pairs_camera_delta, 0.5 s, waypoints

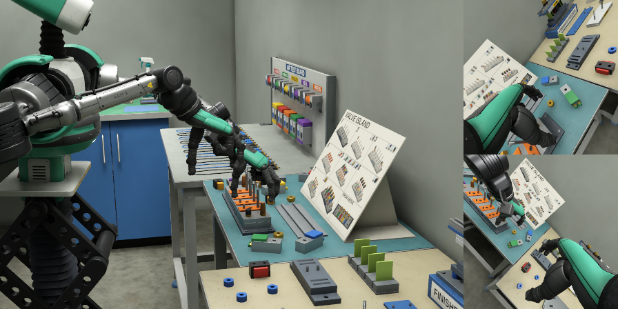R -38 25 1233, 3 97 24, 91 -13 40, 84, tips 15 -3 124, 24 96 125, 7 96 125, -10 40 66, -21 39 59. L 55 102 1464, 0 96 26, -97 -6 24, 82, tips 15 2 124, 24 -95 125, 7 -96 125, -10 -40 66, -21 -39 60. Base. Camera 582, -2 -97 -25

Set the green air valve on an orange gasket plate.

R: position x=+0 y=+0 z=+0 grip=+1 thumb thumb_x=+1 thumb_y=+0 thumb_z=+0 index index_x=+0 index_y=+0 index_z=+0 middle middle_x=+0 middle_y=+0 middle_z=+0 ring ring_x=+0 ring_y=+0 ring_z=+0 little little_x=-1 little_y=+0 little_z=+0 | L: position x=+30 y=+61 z=-69 rotation rx=-0.1 ry=-0.6 rz=+0.4 grip=+1 thumb thumb_x=+0 thumb_y=+0 thumb_z=+0 middle middle_x=+0 middle_y=+0 middle_z=+0 ring ring_x=+0 ring_y=+0 ring_z=+0 little little_x=+0 little_y=+0 little_z=+0 | base forward=+0 left=+0 turn_left=+0.0
